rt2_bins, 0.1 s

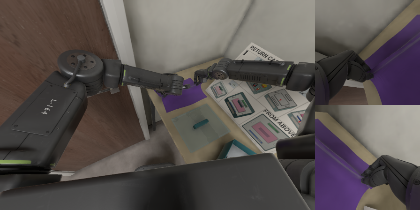R 572 -302 863, 2 0 -100, 96 28 2, 0, tips 12 29 105, 20 38 104, 6 39 106, -9 36 47, -18 35 43. L 509 -93 863, 2 1 -100, -96 -29 -2, 0, tips 11 -29 105, 15 -39 104, 5 -38 105, -9 -36 47, -18 -35 43. Base. Camera 125 -11 1358, 54 -7 -84, -12 -99 0

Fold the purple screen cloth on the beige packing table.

0 121 126 137 128 128 128 255 128 128 128 128 128 128 128 128 128 128 128 128 128 128 128 121 126 137 128 128 128 254 128 128 128 128 128 128 128 128 128 128 128 128 128 128 128 128 128 128
